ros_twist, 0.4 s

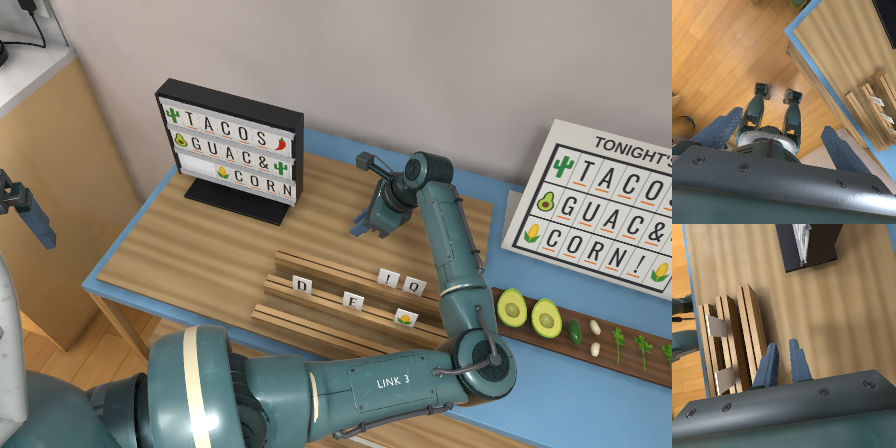R 375 -516 138, 27 37 -89, 82 -58 0, 16. L 289 -7 379, 0 0 -100, 0 -100 0, 110. Base. Camera -98 -272 832, 56 -23 -80, -30 -95 7

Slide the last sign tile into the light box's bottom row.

right_twist: {linear: {x: -0.210, y: -0.086, z: 0.039}, angular: {x: 0.00, y: 0.00, z: 0.00}}
right_gripper: {position: 0.016}
left_twist: {linear: {x: 0.000, y: 0.000, z: 0.000}, angular: {x: 0.00, y: 0.00, z: 0.00}}
left_gripper: {position: 0.110}
cmd_vel: {linear: {x: 0.000, y: 0.000}, angular: {z: 0.000}}
